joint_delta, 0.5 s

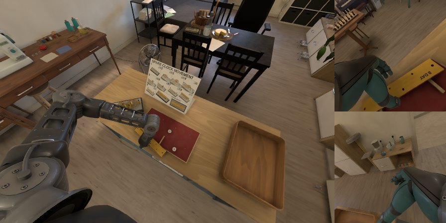R joints -56 11 68 144 54 -58 86, 254 -553 293, 78 25 -57, 9 -95 -29, 96, tips 15 -12 123, 21 106 124, 4 106 125, -13 107 122. L joints 57 61 -93 117 75 -85 -127, 324 277 57, 28 3 -96, 95 -13 27, 60, tips 15 -9 124, 24 -85 126, 6 -85 125, -10 -40 66. Torso joints 417. Base. Head 36 59. Camera 215 40 786, 42 31 -85, 59 -81 0

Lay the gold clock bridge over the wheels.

L496494499489497505496494t500496500i500501500m500501500r500499500 E500500
